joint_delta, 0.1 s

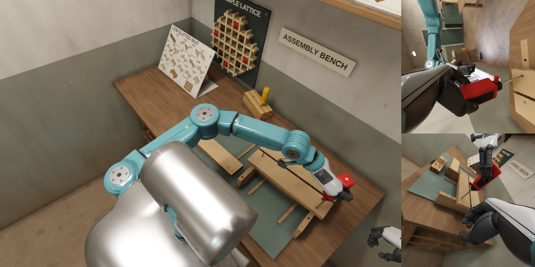R joints 78 76 -60 91 113 -75 -47, 470 -394 203, 0 0 -100, 51 86 1, 17, tips 15 31 124, 24 63 125, 6 63 125. L joints 105 -1 -90 74 96 -34 -63, 528 -214 285, 67 -38 -63, 51 86 2, 36, tips 13 -22 123, 22 -73 126, 5 -72 125. Torso joints 314. Base. Camera -25 -134 959, 47 44 -77, 69 -73 0

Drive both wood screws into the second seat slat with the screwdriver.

R501497500495499498499501t500500500i500500500m500500500 L483495502487516487466485t507465488i499521494m500519493 B500500500
